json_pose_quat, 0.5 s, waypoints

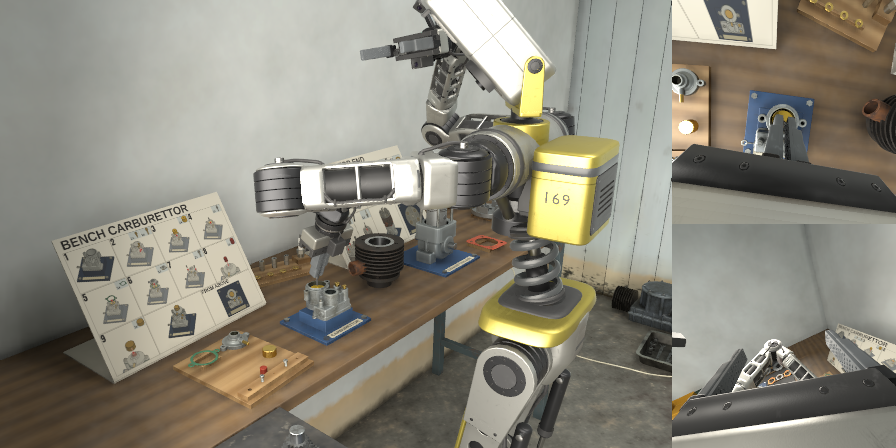R 294 83 1421, 27 96 -7, 95 -27 -15, 110. L 426 155 946, 36 -6 -93, -17 -98 0, 5. Base. Camera -371 1106 1482, 58 -75 -33, -79 -61 -2
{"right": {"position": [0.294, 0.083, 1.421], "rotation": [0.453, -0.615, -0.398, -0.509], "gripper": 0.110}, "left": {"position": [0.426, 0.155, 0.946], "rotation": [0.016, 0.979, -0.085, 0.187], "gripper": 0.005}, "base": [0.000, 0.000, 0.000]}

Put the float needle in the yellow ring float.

{"right": {"position": [0.294, 0.082, 1.421]}, "left": {"position": [0.427, 0.157, 0.941], "rotation": [0.016, 0.978, -0.085, 0.187], "gripper": 0.000}}
